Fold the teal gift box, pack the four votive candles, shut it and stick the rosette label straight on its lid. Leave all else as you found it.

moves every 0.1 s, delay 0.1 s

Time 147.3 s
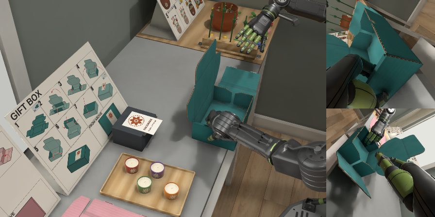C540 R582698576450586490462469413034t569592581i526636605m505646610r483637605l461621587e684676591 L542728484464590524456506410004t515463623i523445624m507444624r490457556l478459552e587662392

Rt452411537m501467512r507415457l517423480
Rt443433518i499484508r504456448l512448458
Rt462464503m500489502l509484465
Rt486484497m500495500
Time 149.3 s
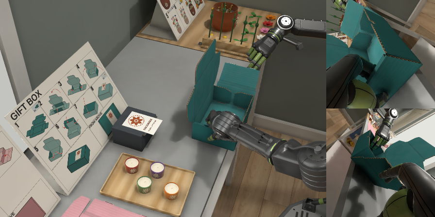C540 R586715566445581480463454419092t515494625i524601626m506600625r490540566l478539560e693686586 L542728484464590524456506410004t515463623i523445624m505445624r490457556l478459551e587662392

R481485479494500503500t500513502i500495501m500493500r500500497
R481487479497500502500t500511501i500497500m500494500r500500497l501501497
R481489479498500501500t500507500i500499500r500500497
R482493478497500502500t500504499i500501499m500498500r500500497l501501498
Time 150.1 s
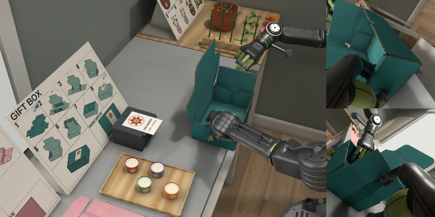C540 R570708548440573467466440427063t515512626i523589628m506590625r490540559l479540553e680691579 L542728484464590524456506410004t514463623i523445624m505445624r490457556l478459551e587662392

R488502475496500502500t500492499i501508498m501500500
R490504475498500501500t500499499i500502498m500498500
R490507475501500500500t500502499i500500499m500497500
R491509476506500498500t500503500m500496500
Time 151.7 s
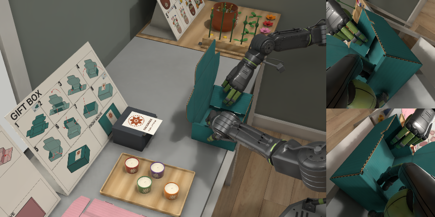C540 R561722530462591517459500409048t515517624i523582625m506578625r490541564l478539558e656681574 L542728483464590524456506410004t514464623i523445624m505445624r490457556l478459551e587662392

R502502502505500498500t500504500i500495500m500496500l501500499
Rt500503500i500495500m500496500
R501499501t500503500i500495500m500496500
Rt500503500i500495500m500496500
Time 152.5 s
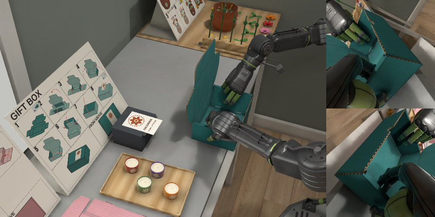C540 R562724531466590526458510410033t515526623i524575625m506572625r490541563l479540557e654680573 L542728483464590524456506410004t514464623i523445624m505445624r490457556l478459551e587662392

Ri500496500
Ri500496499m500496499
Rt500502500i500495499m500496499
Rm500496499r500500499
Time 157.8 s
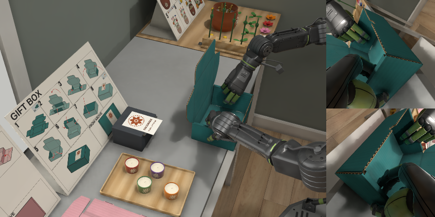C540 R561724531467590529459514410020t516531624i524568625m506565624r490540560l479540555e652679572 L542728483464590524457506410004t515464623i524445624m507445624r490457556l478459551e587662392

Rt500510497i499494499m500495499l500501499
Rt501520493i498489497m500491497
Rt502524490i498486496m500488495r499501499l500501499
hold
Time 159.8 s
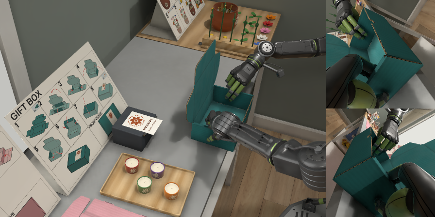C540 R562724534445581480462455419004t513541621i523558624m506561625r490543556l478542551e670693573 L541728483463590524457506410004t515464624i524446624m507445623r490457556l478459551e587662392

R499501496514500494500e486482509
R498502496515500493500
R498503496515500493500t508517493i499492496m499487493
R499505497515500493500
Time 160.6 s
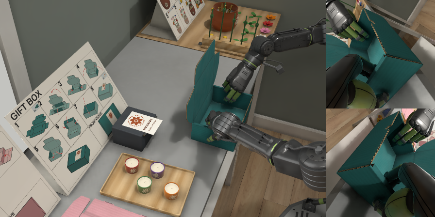C540 R561725532461590517459500409004t515538622i522557623m505557622r490543556l478542551e657680575 L541728483463590524457506410004t515464624i524446624m507445623r490457556l478459551e587662393

R502515503
R503517503499500499500t500503499
R504516503
hold
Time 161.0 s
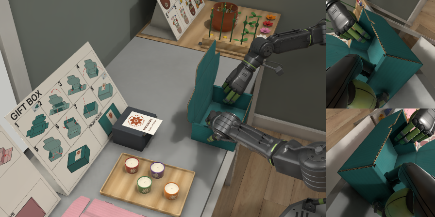C540 R561726532460590518459500409007t514535623i523558624m506558624r490543554l478542551e657681575 L542728483463590524457506410004t515464623i524445624m507445623r490457556l478459551e587662393

Rt500505498r500499502
Rt500506498r500499503
Rt500507497
Rt501508497
Rt501508497r501499504
R504510503t501498501i501504501m501503501r501497513l501497509
R503505505t501500501i501502501m500501501r500497511l501497508 L501502502
R496505509t501501500r500499507l501499504 L495502507
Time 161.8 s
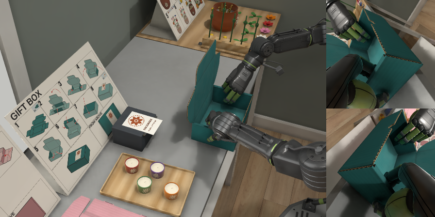C540 R561725532460590518459500409009t515535623i523560625m506560624r491540558l479539555e657681575 L542728483463590524457506410004t515464624i524446624m507445623r490457556l478459551e587662393

R487507515t500497502i500501501m500502501r499502505l500500502 L488502513
R483507518r500501506 L484502517
R483507518i500501500r500501506 L483502517
R483507518499499498500t500499500r500500505 L483502517500500500500
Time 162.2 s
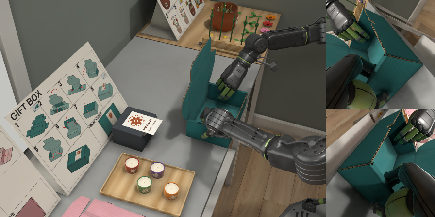C540 R556725538461590518459500409014t515532625i523561626m506562625r490541562l478539559e654679574 L536728488464590524457506410004t515464624i524446624m507445623r490457556l478459551e586663399

R484507518r500500506 L484502516
R483507517 L483502516
R484507516r500500507 L484501515499499500500
R491508512r500500508 L491501510
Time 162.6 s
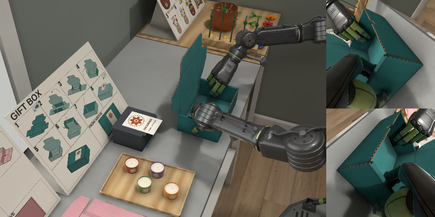C540 R548725544461590517460500408015t515532624i524562625m506562625r490541563l478539559e648676570 L529728495464590524457507410004t515464624i524446624m507445623r490457556l478459551e584665410

L497502505
Rr499500508
hold
R500500501500500500500r499501507 L500500501500500500500
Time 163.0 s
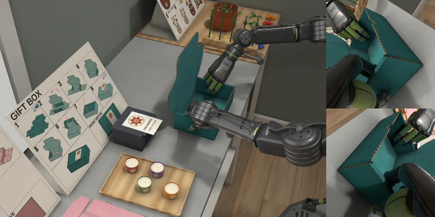C540 R546725546460590517460499408015t515532624i524562625m506563625r490539566l478539559e646675569 L527728496463590523458506410004t515464624i524446624m507445623r490457556l478459551e583665414

hold
Rm500499500r500501505
hold
Ri500498500
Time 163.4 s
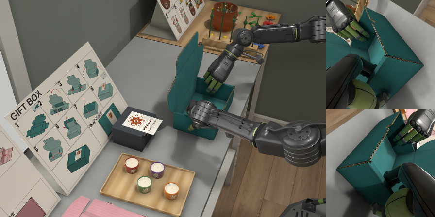C540 R546724546460590517460500408015t515532624i524563626m506562626r489539569l478539559e647675569 L526728496463590524458507409004t515464624i524446624m507445624r490457556l478459551e583665413

R501499500500500500500r501501502 L501499500500500500500
Rr501501501
Ri500498499m500499499
Rr500501500
Rm500499499
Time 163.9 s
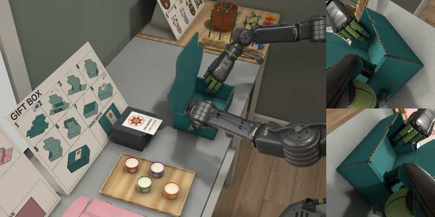C540 R546724546460590517460500408015t515532624i524562625m506562625r491540569l478539559e647675569 L526728496464590524458507409004t515464623i524446624m507445624r490457556l478459551e583665413

hold
R502498500i499498499r500500499
Rm500499500
Rr499500498
hold
Rt500498500i500499500m500501500r500500498 Lt502482493i497509496m499507497
Ri499500500 Lt501494498i499503499m500503499
R501499500i499500500 Lt500501500i501499500m500499500
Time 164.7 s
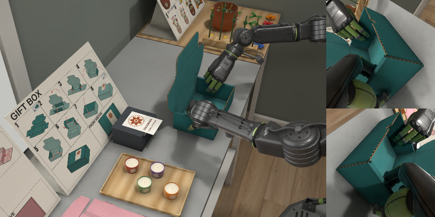C540 R546724546460590517460500408015t515532624i524562625m506562625r490541567l478539559e647675570 L526728496464590524458507409004t515464623i523445624m507445624r490457556l478459551e583665413

Ri500499500 Lt500503500i501497500m500497500
Ri501500500 Lt500504500i501496500m500496500
Lt500503500
Li500499500
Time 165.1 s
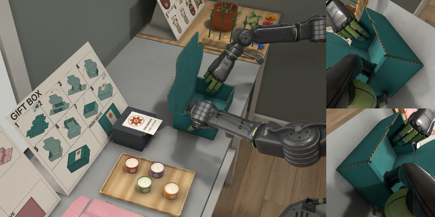C540 R546724546460590517460500408017t515530624i523563625m506563625r490541566l478539559e647675569 L526728496464590524458507409011t515467624i524442624m507442624r490457556l478459551e583665413

hold
Rt500497500i500503500m500503500 L502498500t500503500i500497500m500496500r500501502l500500501
R502503500500500499500 L503498500i500495501m499495501r500502505l501501504
R503504500t500496500i500504500m500504500 L503496500499501500500t500504501i500493501m499494501r500503505l501503504
R505493499499500499500 L505485500r500501506l501502505
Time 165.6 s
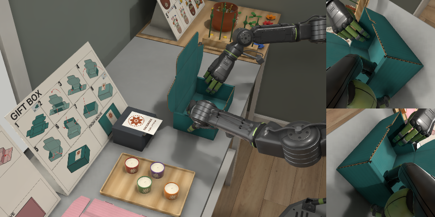C540 R546725546460590517460500408022t515528624i524565625m506565625r490541566l478539559e647675569 L527728496464590524458507409018t515471624i524438624m507437624r490458558l478459553e583665413

R506480499t500498500i500503500m500503500 L506473499t500504500i500495500m500496500l500500503
R506469499 L507467497500499500500r500499503l500499503
R508467499500501500500t500496500i500504500m500504500 L507466495500497499500t500504500i500496500m500496500r500500502l501500502
R515469501497505500500 L506472491501491497500
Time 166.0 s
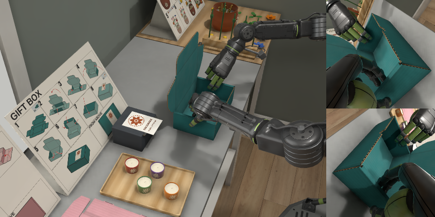C540 R548717546461591516460499408028t515526624i524569625m506569625r490541566l478539559e648673572 L528719496464590523458506409028t514475624i524432625m507432625r490459564l478460558e582660408

R521470503493509500500t500495500i500504500m500504500 L504478488502486495500t501503500i500497500m500496500r500501501e501485481
R526475506491511500500i500503500m500503500 L503485486502484494500r500501501l500500501e502487482
R528479508490512501500t501495500i500505500m500505500 L503490486502484494500t500503500i500497500m500497500e503488483
R529481509489513501500 L502493486502483494500
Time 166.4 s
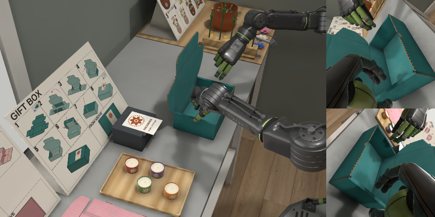C540 R556705547463592513450492414037t514521624i524573625m506573625r490541566l478539559e656672580 L530709490466592518475510404036t515478624i524428625m507427625r490460566l479461559e583653399

R529481508489513501500t500495500i500505500m500505500 L501493487502483494500t500503500i500497500m500497500
R529482508489513501500m500503500 L502493487502483494500
R529482508489513500500t500495500i500504500m500504500 L502493486502483494500t500503500i499497500m500497500
R529481509489514500500i500503500m500503500 L501494485502483494500
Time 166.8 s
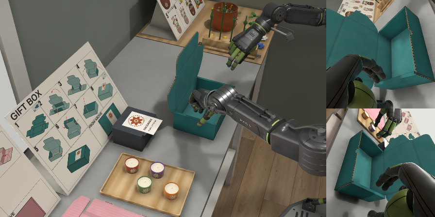C540 R569697550463593505435478427048t515516624i524579625m506579625r490541566l478539559e671673589 L530706484470595512502513401042t515481624i524425625m507424625r490460566l479461560e584649392

R529481509490514501500t500495500i500505500m500505500 L501494486501483494500t500504500i500497500m500497500
R529481508490513501500e533490513 L501493486501484494500
R527483507490512501500e531489511 L501493485502483494500t500503500i500497500m500497500
R517489504493507500500e519495505 L501494485502483494500
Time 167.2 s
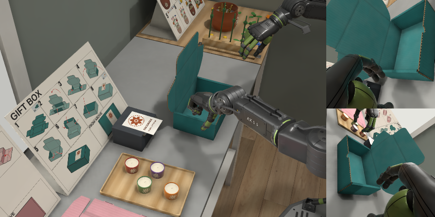C540 R581689554462593498422467446058t515511624i524584625m506584625r490541566l478539559e686670595 L530704478476597507528514405049t515485624i524422625m507421625r490460566l479461560e586645387

R506496501 L501494486502483494500t500503500i500497500m500497500
L501494486501483494500
L500494485501483494500t500503500i500497500m500497500
L501493485502483494500
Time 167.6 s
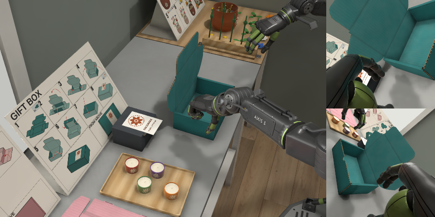C540 R585687555462592494419464454059t515510624i524584625m506584625r490541566l478539559e691669596 L530702471483598505552513416055t515488624i524419625m507418625r490460566l479461560e588643383

L502493485502483494500t500503500i500497500m500497500
L502493486502484494500
L501494486501485495500e502494496
L501496491500490497500
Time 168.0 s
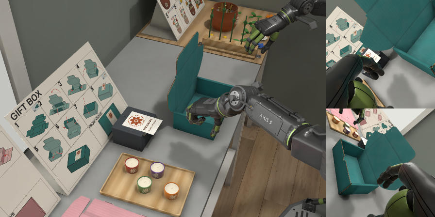C540 R585686555462592494419464453059t515510624i524584625m506584625r490541566l478539559e691669596 L531699465491600504573509432061t515491624i524415625m507415625r490460566l479461560e590642379

hold
hold
hold
hold
hold
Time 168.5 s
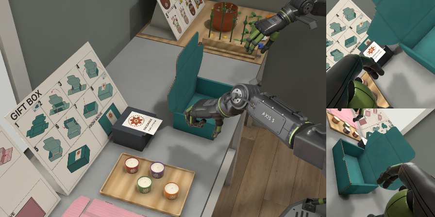C540 R585687555462592494419464453059t515510624i524584625m506584625r490541566l478539559e691669596 L531699463494600504579507439062t515491624i524415625m507414625r490460566l479461560e591641379

R501499500 L501499500
R502499501
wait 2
R501499500
hold
B504503499
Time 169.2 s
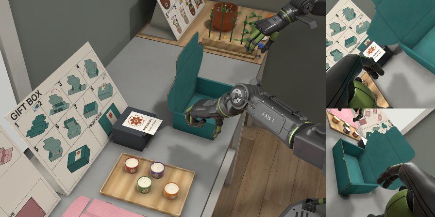C540 R586687555462592494419464453059t515510624i524584625m506584625r490541566l478539559e691669596 L531699463494600504579507439062t515491624i524415625m507414625r490460566l479461560e591641379

B514510497
B526519494
B534525493
B535526493
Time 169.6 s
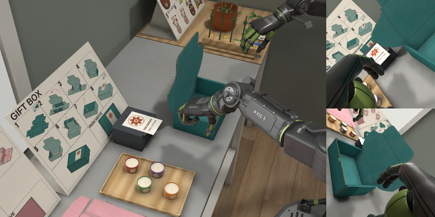C540 R579686555461592494419463455059t515510624i524584625m506584625r490541566l478539559e685669594 L523698463493600504578508438062t515491624i524415625m507414625r490460566l479461560e583641378

B529521494
B516512496
hold
L511492502500500501500
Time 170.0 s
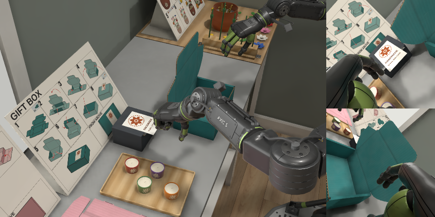C540 R564687552463593495418465455059t515510624i524584625m506584625r490541566l478539559e673669591 L507700461495600504577507437062t515491624i524415625m507414625r490460566l479461560e567641376

hold
hold
hold
hold
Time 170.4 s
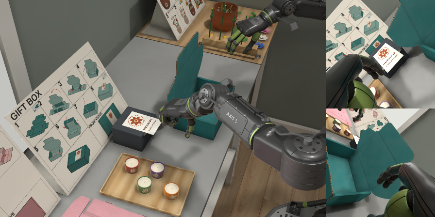C540 R568686553462592495418464456059t515510624i524584625m506584625r490541566l478539559e674669591 L510698462494600504577507437062t515491624i524415625m507414625r490460566l479461560e567641376

hold
hold
hold
L502500497500499500500
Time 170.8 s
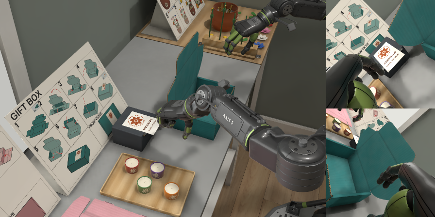C540 R567686553462592495418464455059t515510624i524584625m506584625r490541566l478539559e674669591 L509699462494600504577507437062t515491624i524415625m507414625r490460566l479461560e567641376

L500508481500495500500
L500515462500491500500
L501517453500489500500
L502518453500488500500
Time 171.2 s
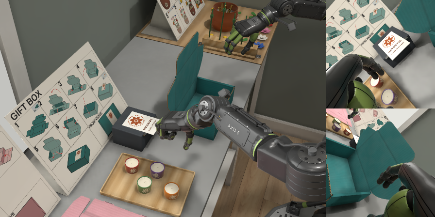C540 R567687553462592495418464456059t515510624i524584625m506584625r490541566l478539559e674669591 L509702454494600503582507443062t515491624i524415625m507414625r490460566l479461560e571642371

L501519455500489500500
L499521460500490500500
L496527472500493500500
L494531484
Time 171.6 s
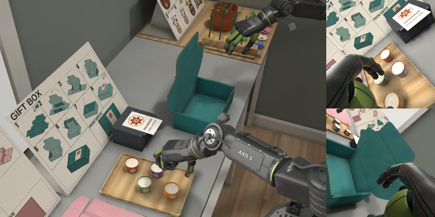C540 R567686553462592495418464455059t515510624i524584625m506584625r490541566l478539559e674669591 L508713433493600503591507458062t515491624i524415625m507414625r490460566l479461560e579644362

L496520493
L499506498
hold
hold
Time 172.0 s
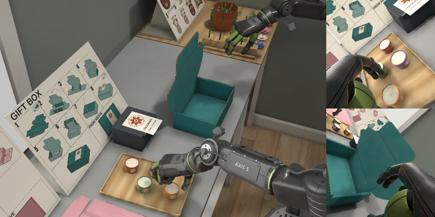C540 R566687553462592495418464455059t515510624i524584625m506584625r490541566l478539559e673669591 L507721430494600503591507459062t515491624i524415625m507414625r490460566l479461560e579646362

hold
hold
L500498501
hold
hold
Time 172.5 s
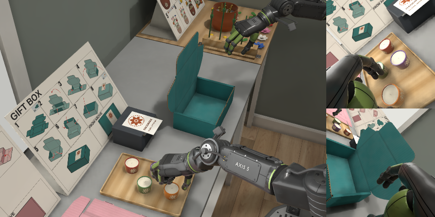C540 R567687553462592495418464455059t515510624i524584625m506584625r490541566l478539559e674669591 L507720430494600503591507459062t515491624i524415625m507414625r490460566l479461560e579646362

hold
L501508500t501496500i500502500m500501500
L501517499t501491500i500505501m500504500r500499498l500500498e496504505
L501520498t500496500i500502500m500501500r500499500l501500500e495504506
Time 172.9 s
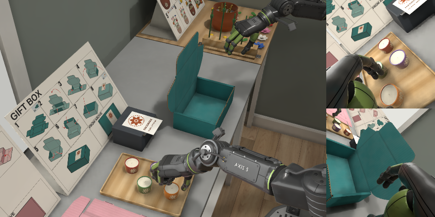C540 R567686553462592495418464455059t515510624i524584625m506584625r490541566l478539559e674669591 L507723430494600503591507459059t515489624i524416625m507415625r490460566l479461560e578647363

L501518498t500491500i500505500m500505500r500500499l500500499
L501512499t500492500i500510500m500510500r500500501l500500501
L501504500t500491500i500512500m500512500
Lt500497500i500505500m500507500r500500501
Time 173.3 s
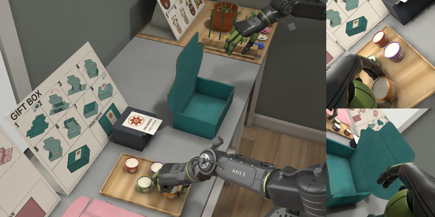C540 R567687553462592495418464455059t515510624i524584625m506584625r490541566l478539559e674669591 L506730429494600503591507459041t515480624i524424625m507423625r490460565l479461559e577649365

Lt500497499m500501499
Lt501484497i499507499m499505498r500500498l500500498
Lt503473493i498512497m499511496r500500497l501500497
Lt503471491i498515496m499513496r500500497
Lt503471491i498517496m500515496r500500497l501499497
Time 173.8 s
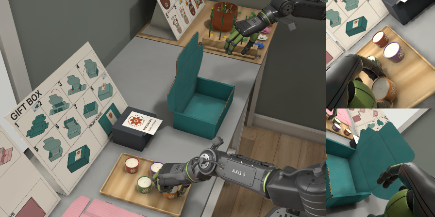C540 R567687553462592495418464455059t515510624i524584625m506584625r490541566l478539559e674669591 L506730429494600503591507459038t515478624i524426626m506426625r490460564l479461558e577649365

L501495500m500514496r500500497
L501480500t503473492i499516497r500500497l500500498
L502464503t503474492i499515497m500513496r500500497l500500498
L505459514t502476493i498514497m500512497l500500498
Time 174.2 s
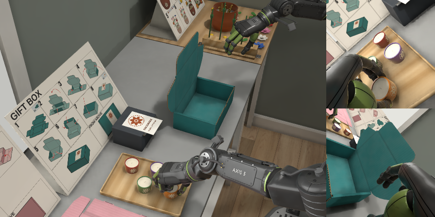C540 R567687553462592495418464456059t515510624i524584625m506584625r490541566l478539559e674669591 L506727429494600503591507459037t515478624i524426625m506426625r490460560l479460555e577648364

L508464527t502477494i498513497m500511497r500499497l500499498
L511474540t502479494i498512497m500510497l500499498
L513483549t502480495e480501523
L514488552i499511498m500509498r499499499l500499499e477502529
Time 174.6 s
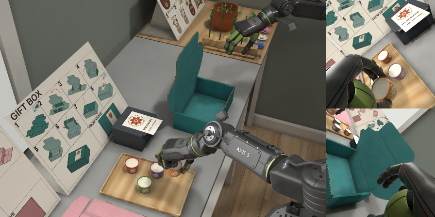C540 R567686553462592495418464455059t515510624i524584625m506584625r490541566l478539559e674669591 L509712440493600503591507459037t515478624i524426625m506426625r490459557l479459552e576645365

L514489552e478502530
L516489552t502479495r499498499e478502534
L517491551e479502537
L519493550e481502538
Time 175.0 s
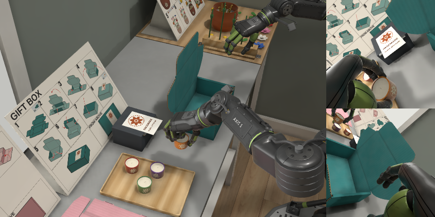C540 R567687553462592495418464455059t515510624i524584625m506584625r490541566l478539559e674669591 L515708460493600503591507459037t515479624i524426625m507426625r490458556l478458551e566646378

L521496550
L522498549
L523499549
L523499548e490504548
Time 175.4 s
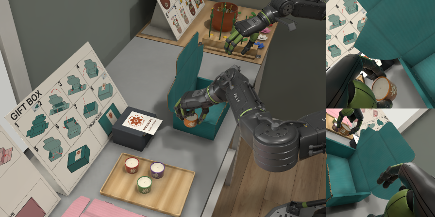C540 R567687553462592495418464456059t515510624i524584625m506584625r490541566l478539559e674669591 L524706485493600503591507459038t515479624i524426625m507426625r490457556l478458551e559648396

L524499549e493503549
L524499549e497505551
L524499548e500504549
L523499547e503503549
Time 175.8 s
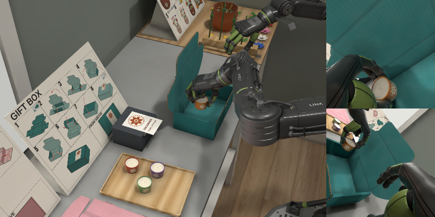C540 R567686553462592495418464456059t515510624i524584625m506584625r490541566l478539559e674669591 L535706506493600503591507459038t515479624i524426625m507426625r490457556l478458551e556650417

L522499547e507505550
L522502547e511506550
L521509542e514508545
L515523529t503479495i498512498m499510497e514515533
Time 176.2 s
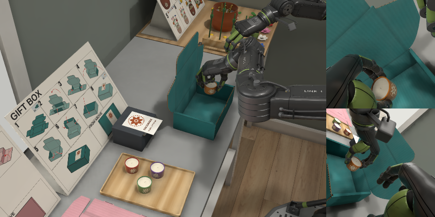C540 R567687553462592495418464456059t515510624i524584625m506584625r490541566l478539559e674669591 L545707528494600503591507459038t515479624i524426625m507426625r490457556l478458551e559651439

L507535514e511519517
L503541503
L501539498
L500530498
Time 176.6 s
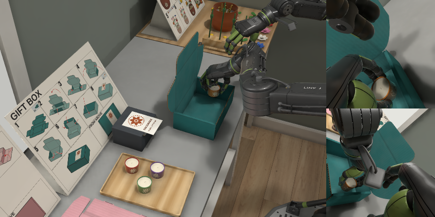C540 R567687553462592495418464456059t515510624i524584625m506584625r490541566l478539559e674669591 L549720537494600503591507459037t515479624i524426626m506426625r490457556l478458551e564659448

L500519499t502484497i499509498m500507498
L501509499t501495499i500503499m500502499
Lt500501500i500499500m500499500
Lt500503500i500497500m500497500
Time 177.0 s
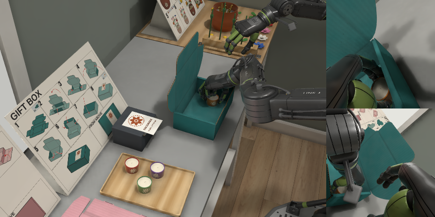C540 R567687553462592495418464455059t515510624i524584625m506584625r490541566l478539559e674669591 L549730537493600503591507459038t515479624i524426625m506426625r490457556l478458551e566664449

Lt500505500i500495500m500495500
hold
Lt500503500i500498500m500499500r500501502l500501501
Lr501503503l500500503
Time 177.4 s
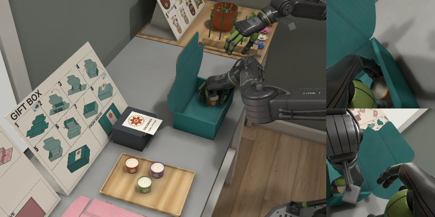C540 R567687553462592495418464456059t515510624i524584625m506584625r490541566l478539559e674669591 L549731536494600503591507459048t515484624i524421625m506421625r490457556l478458551e566665449

Li500501500r500501505l500501504
Lr500501503
Lr500500502l501502505
Lr500500502l501502503
